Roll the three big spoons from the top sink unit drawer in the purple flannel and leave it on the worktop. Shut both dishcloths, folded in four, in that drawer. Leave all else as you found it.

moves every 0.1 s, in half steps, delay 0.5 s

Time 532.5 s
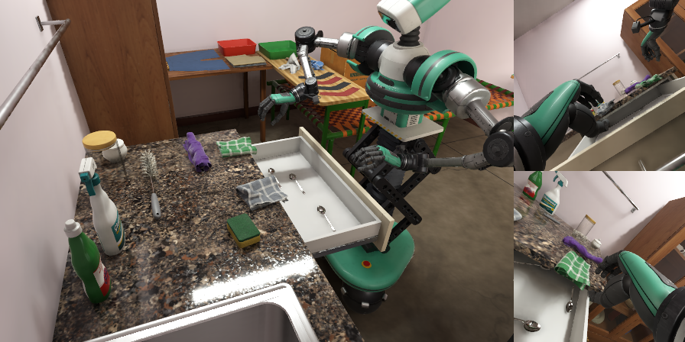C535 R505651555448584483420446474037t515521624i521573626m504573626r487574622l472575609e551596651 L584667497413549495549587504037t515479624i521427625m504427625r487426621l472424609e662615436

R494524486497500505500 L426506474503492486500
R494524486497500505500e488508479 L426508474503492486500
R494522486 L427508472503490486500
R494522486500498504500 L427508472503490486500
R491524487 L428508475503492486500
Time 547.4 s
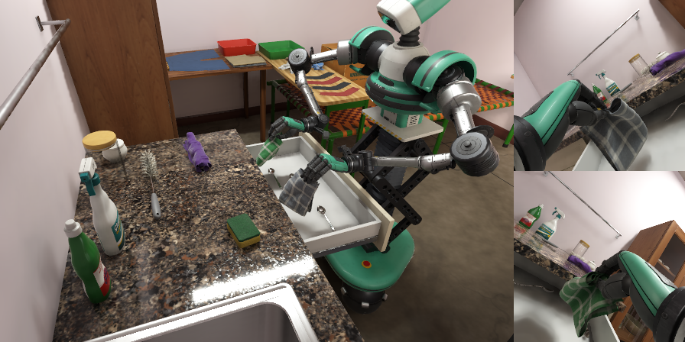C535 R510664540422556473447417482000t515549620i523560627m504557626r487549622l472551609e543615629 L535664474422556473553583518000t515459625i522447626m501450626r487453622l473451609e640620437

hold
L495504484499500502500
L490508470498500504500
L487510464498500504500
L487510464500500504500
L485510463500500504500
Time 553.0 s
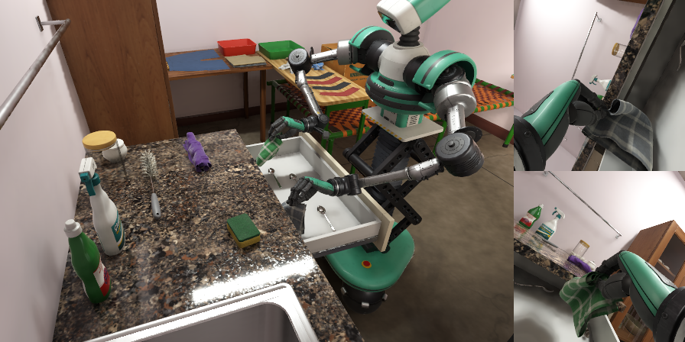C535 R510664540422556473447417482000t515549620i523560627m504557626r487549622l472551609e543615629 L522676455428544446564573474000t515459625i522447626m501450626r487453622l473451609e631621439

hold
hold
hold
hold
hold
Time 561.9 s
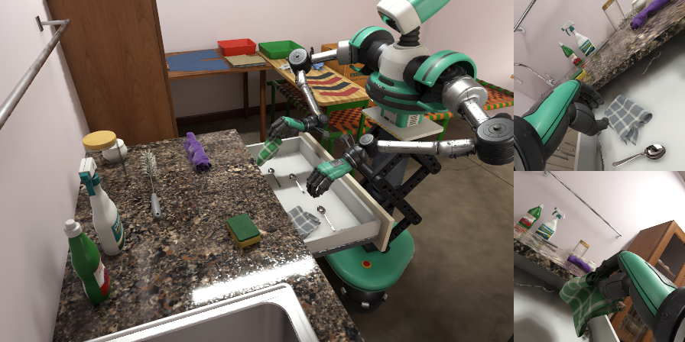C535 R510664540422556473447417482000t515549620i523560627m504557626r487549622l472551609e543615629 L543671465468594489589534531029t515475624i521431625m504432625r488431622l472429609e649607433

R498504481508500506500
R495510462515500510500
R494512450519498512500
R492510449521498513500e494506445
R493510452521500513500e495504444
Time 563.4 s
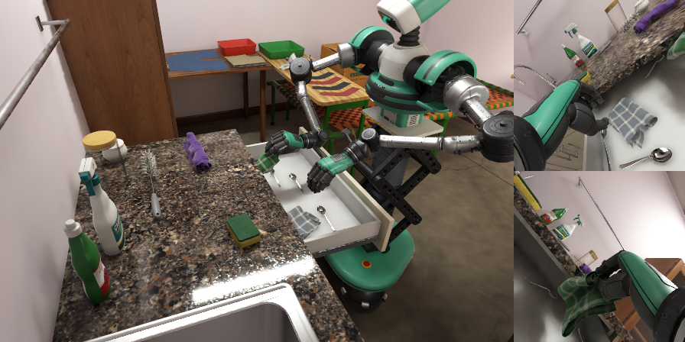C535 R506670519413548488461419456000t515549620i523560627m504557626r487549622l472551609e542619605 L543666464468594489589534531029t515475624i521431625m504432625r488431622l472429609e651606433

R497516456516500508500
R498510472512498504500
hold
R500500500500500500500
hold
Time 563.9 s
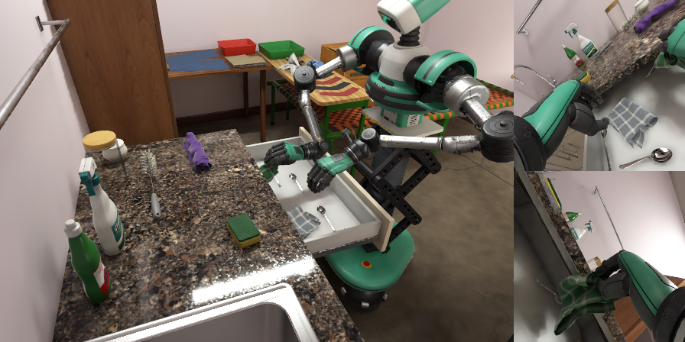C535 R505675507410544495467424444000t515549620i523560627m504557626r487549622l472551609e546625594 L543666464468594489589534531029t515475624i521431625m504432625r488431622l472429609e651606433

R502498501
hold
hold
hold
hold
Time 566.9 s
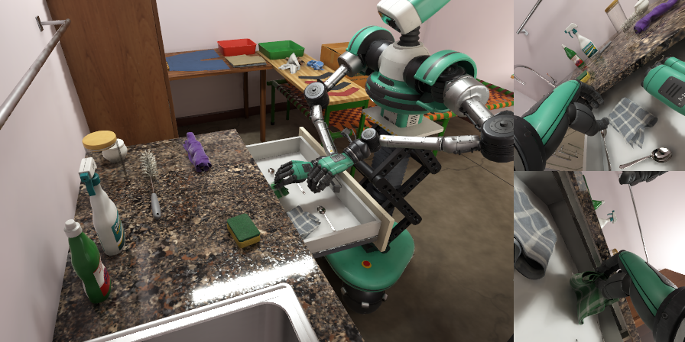C535 R516689496422562511444440443000t515549620i523560627m504557626r487549622l472551609e558638583 L543666464468594489589534531029t515475624i521431625m504432625r488431622l472429609e651606433

R506500501496506494500e510516503
R513502502493512487500e521528504
R514502503491516487500e526530502
R514502503491516487500e525526499
R513504505489516486500e520520496
R513504505489516486500
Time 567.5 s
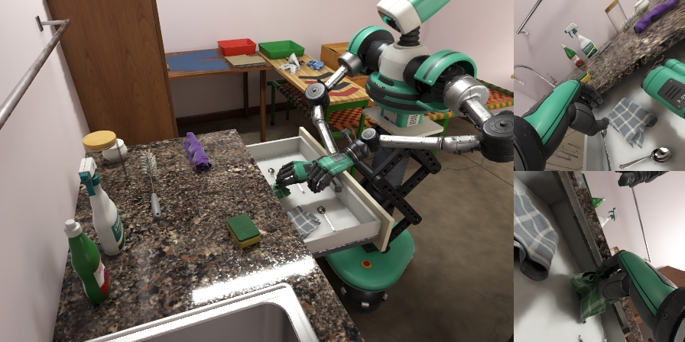C535 R517689496424564512442441444000t515549620i523560627m504557626r487549622l472551609e558638582 L543666464468594489589534531029t515475624i521431625m504432625r488431622l472429609e651606433

R512506504488514487500
R509508504487514487500
R509508504487514487500
R511508505487514487500e504500497
R511510505487512487500e501500498
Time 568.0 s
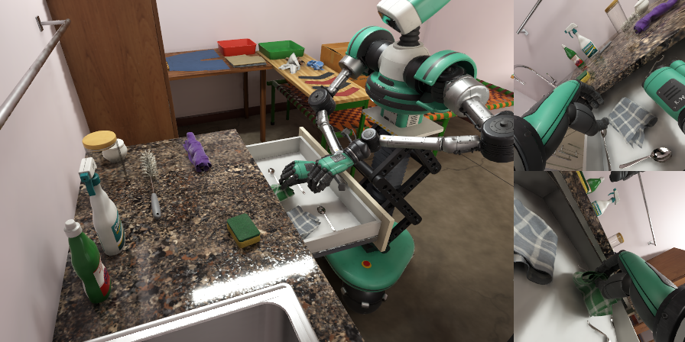C535 R520691497434573516429445457000t515549620i523560627m504557626r487549622l472551609e564645582 L543666464468594489589534531029t515475624i521431625m504432625r488431622l472429609e651606433

R509510504487512487500
R506512505484514487500
R506512505484514487500
R506514505483512489500
R506516505483512489500e499502506
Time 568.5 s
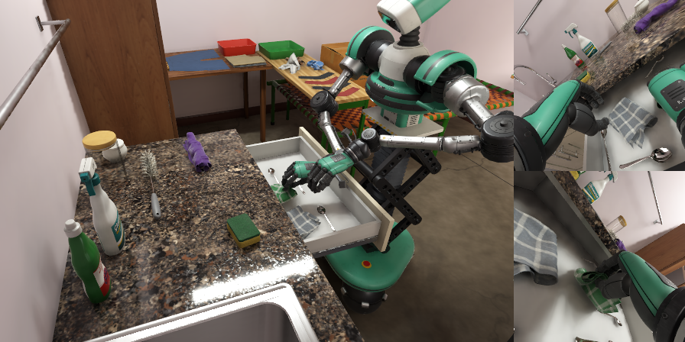C535 R524694498446583514417451475000t515549620i523560627m504557626r487549622l472551609e566646581 L543666464468594489589534531029t515475624i521431625m504432625r488431622l472429609e651606433

R504518506483512489500e493496505
R502516505485510490500e495498506
R503512504490506493500e500502504
hold
hold
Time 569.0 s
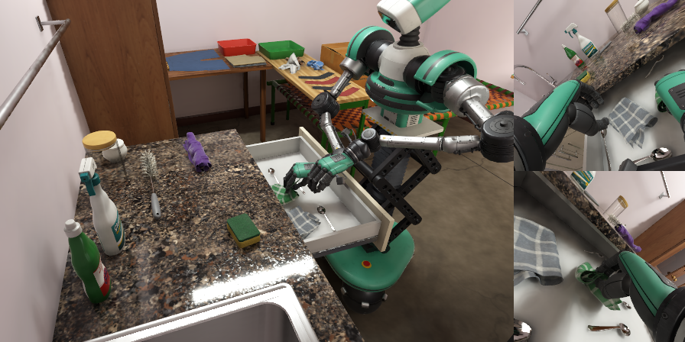C535 R526698499457590507410458491000t515549620i523560627m504557626r487549622l472551609e568648582 L543666464468594489589534531029t515475624i521431625m504432625r488431622l472429609e651606433

hold
hold
R500502500500500496500 L501492494
R502502501500500491500e491492500 L503484486
R502504501499502488500 L503480481
R502504501499502488500e487488500 L503482481
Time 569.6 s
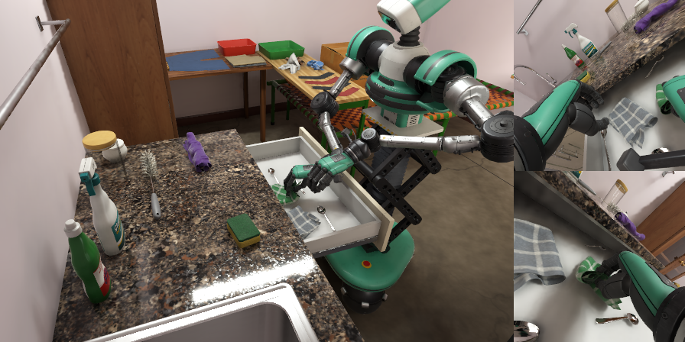C535 R527701500463593501407463501000t515549620i523560627m504557626r487549622l472551609e567648583 L543666464468594489589534531029t515475624i521431625m504432625r488431622l472429609e651606433

R502504501500500487500 L502482483
R500504500499500488500e487488500 L500480482
R502506501499500488500 L500480482
R502504501501500489500e489490499 L502484483
L503490490
hold
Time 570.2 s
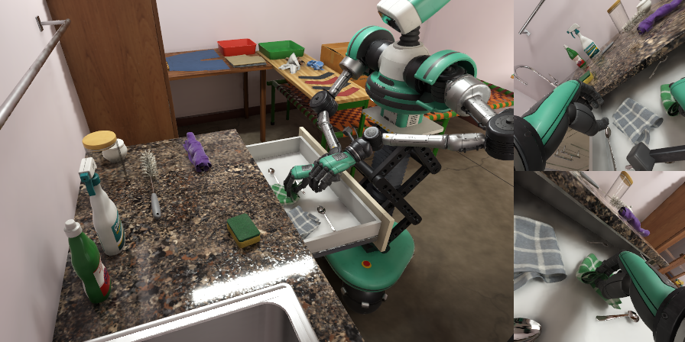C535 R528702500470595500405470502000t515549620i523560627m504557626r487549622l472551609e566647583 L543663461468594489589534531029t515475624i521431625m504432625r488431622l472429609e654604433

L500498500
hold
R500500500499500497500
R500502500
R500506500500500496500
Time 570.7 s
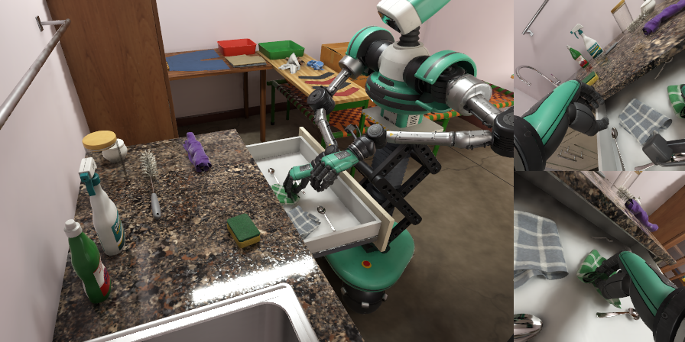C535 R528703500478598500402478501000t515549620i523560627m504557626r487549622l472551609e563644583 L544659457468594489589534531029t515475624i521431625m504432625r488431622l472429609e657602433

R502506501500500496500
R502506501500500496500
R499506502500500496500
R500508500501500494500
R500508500501500494500
R502508501499500493500
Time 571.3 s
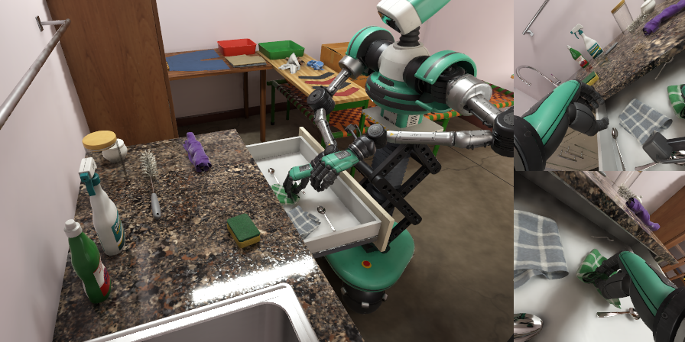C535 R528703500480598500402480501000t515549620i523560627m504557626r487549622l472551609e563645583 L544659457468594489589534531029t515475624i521431625m504432625r488431622l472429609e657602433

R500500500500500500500
R500498500
R500500500500500500500
hold
hold
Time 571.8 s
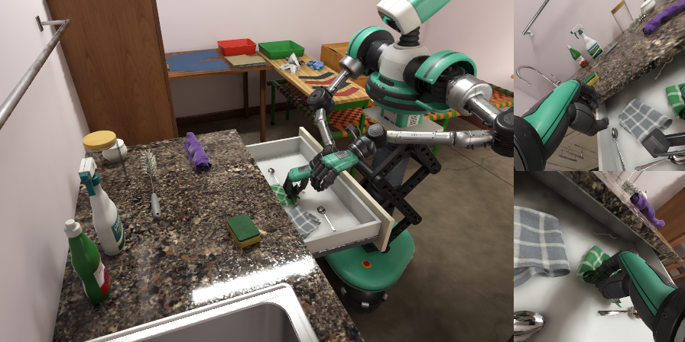C535 R529705500485599500401485501000t515549620i523560627m504557626r487549622l472551609e563645583 L544659457468594489589534531029t515475624i521431625m504432625r488431622l472429609e657602433

hold
R499500502501500498500t504523487i497476489m501488494r500501500l500501500
R499500502500500496500t502508496i497488495m500497497r500509501l499508501
R498502499501500494500t500483503i499506498m500511499r500517501l499517501
R498502499500500491500t501469505i501515499m501515499r499525500l500524500e493490496
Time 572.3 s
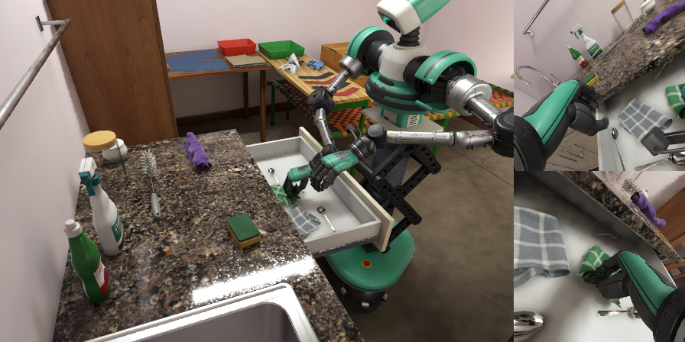C535 R529704500485599500401485501000t515549620i523560627m504557626r487549622l472551609e563645584 L544659457468594489589534531029t515475624i521431625m504432625r488431622l472429609e657602433

R498500499500500491500t501465505i500516499m501516500r501519499
R500498500500500491500t500477502i500516499m501514500e487486498
R504500500501500489500t500492500i500505500m500507500r501505499l501505499
R504498500501500489500m500502500r500502500
R504498500500500491500t500502500i500498501
R506498501500500491500i500498500
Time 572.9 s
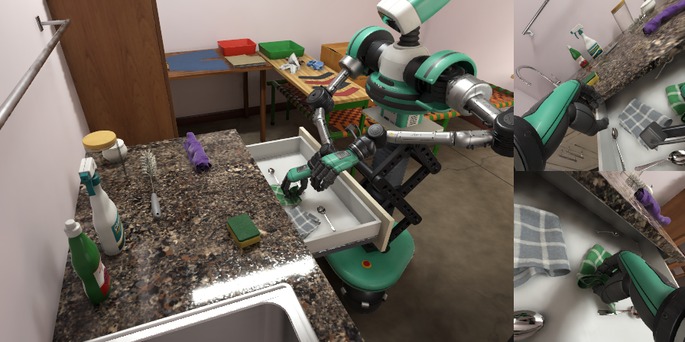C535 R529705500491600500400491501023t515530624i521569625m504568625r487569623l471571610e563644584 L544659457468594489589534531029t515475624i521431625m504432625r488431622l472429609e657602433

R506498501498500490500i500498500
R504498500500500491500
R504498500502500492500
R504498500501500494500
R504498500500500496500
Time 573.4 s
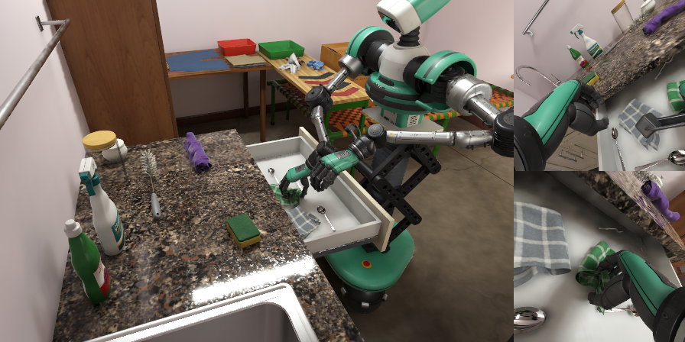C535 R530705499499600500400499501045t516517624i521577626m504576625r488577622l472578609e561642584 L544659457468594489589534531029t515475624i521431625m504432625r488431622l472429609e657602433

R506498501500500496500
R506498501500500496500
R504498500500500496500i499499500
hold
hold
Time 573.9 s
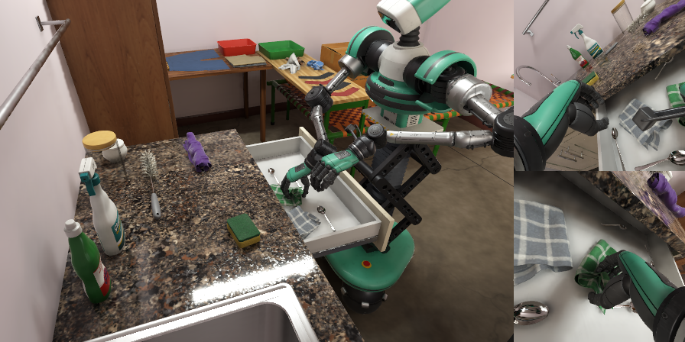C535 R531704499506600500400506501043t516517625i521576626m504576625r488577622l472579609e561642584 L544659457468594489589534531029t515475624i521431625m504432625r488431622l472429609e657602433

R500494500i500501500
R500488500i501501500
R499478502
R502470501498500504500
R502460501499500506500
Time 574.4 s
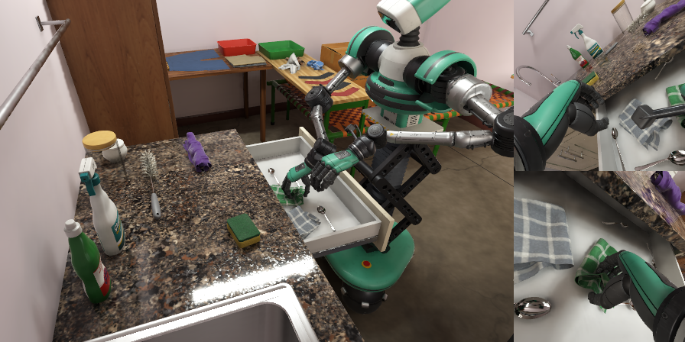C535 R533704499509600500400509501043t516517625i520575626m504576625r488577622l472579609e561642584 L544659457468594489589534531029t515475624i521431625m504432625r488431622l472429609e657602433

R501454503500498509500
R495446513500490513500e476482521
R488444528500482518500
R481446538499478520500
R478452543497480519500
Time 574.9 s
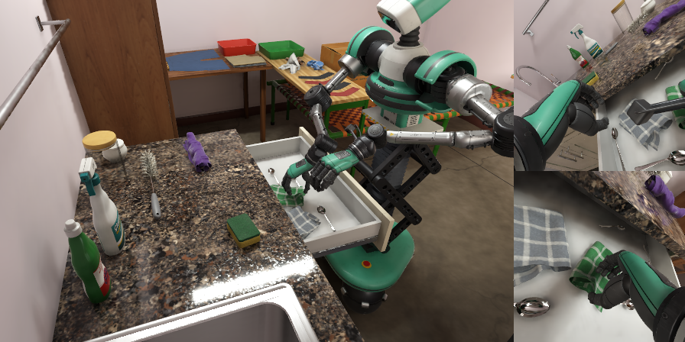C535 R533699499508600499400508501044t516517625i521576626m504576625r488577622l472579609e560641585 L544659457468594489589534531029t515475624i521431625m504432625r488431622l472429609e657602433

R475458550497482519500
R472464555495482518500
R469466558496482516500
R468468560496484516500
R468468560496484516500
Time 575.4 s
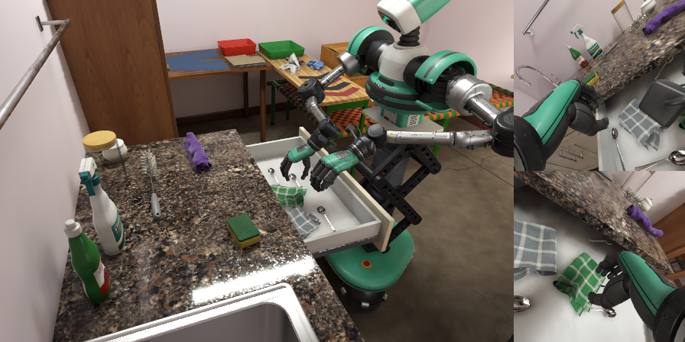C535 R529685505493600499401493488044t516517625i521576626m504576625r488577622l472579609e554638593 L544659457468594489589534531029t515475624i521431625m504432625r488431622l472429609e657602433

R470470554496484516500
R481480533497490510500
R494494513
R500500500
hold
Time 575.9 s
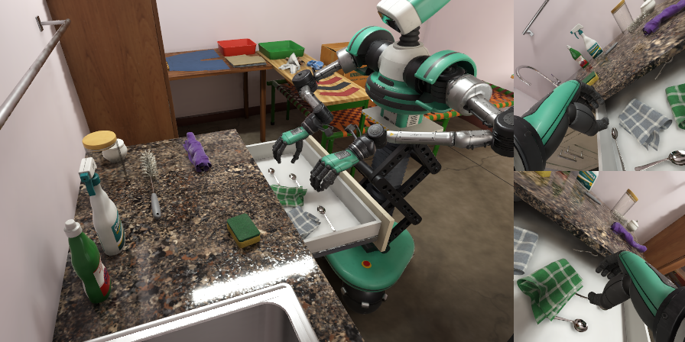C535 R521675520477597493406476474044t516517625i521576626m504576625r488577622l472579609e549634613 L544659457468594489589534531029t515475624i521431625m504432625r488431622l472429609e657602433

hold
hold
Lt504498501i500496501m500499500
Lt528485498i501479501m500487504r500495501l500499500
Lt548466485i503455493m500458503r498474502l497490500
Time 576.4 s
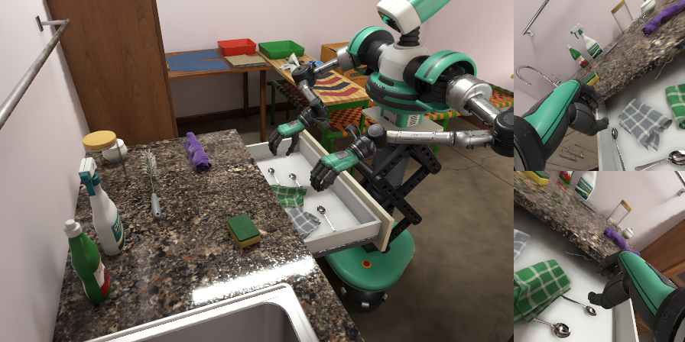C535 R517672526472595490410470468044t516517625i521576626m504576625r488577622l472579609e549631625 L544659457468594489589534531029t515475624i521431625m504432625r488431622l472429609e657602433

Lt548448468i505435475m500430487r497454496l492474495
Lt522440456i504449474m500433476r496441483l489459485
Lt496450461i503473482m500456475r497450475l491462481
Lt487471477i501491492r498470480
Lt493490492i499501501m500496496
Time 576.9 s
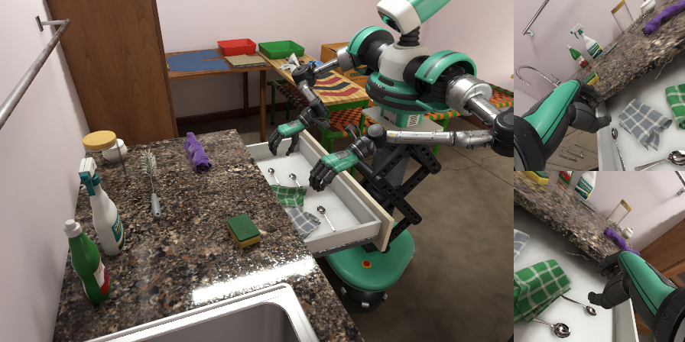C535 R517672526472596490410470469044t516517625i521576626m504576625r488577622l472579609e549631624 L544659457468594489589534531032t530469625i522419626m504425628r488429622l472429609e657602433

Lt497506506i493522517m500521514r500506505l500499499
Lt493522513i490555528m500569519r502547521l502521512
Lt482536512i493581521m501600488r505590502l510561508
Lt470545501i498571507m502583459r507590464l516576481
Lt472537494i501542498m501542455r506556451l513556459
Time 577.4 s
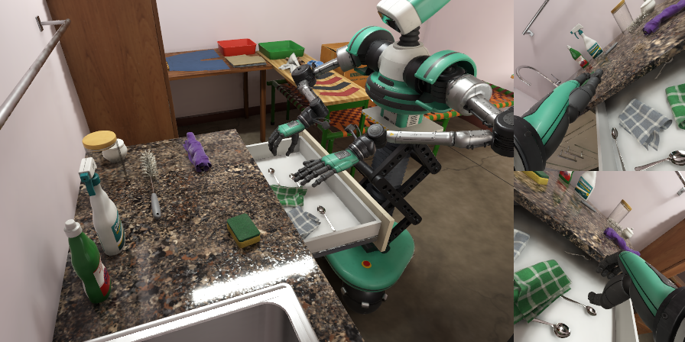C535 R517672526472596490410470469044t516517625i521576626m504576625r488577622l472579609e549631624 L544659457468594489589534531030t560399575i526360601m504349605r483359601l461382591e657602433

Lt480525494m501510476r503517465l509523464
Lt491510497i500504499m501502493l504503482
Lt497502498i500505499m501500495r500501494l501500494
L500514504t498502498i500503499r500500495
L503540513501500498500m500500497r500499496
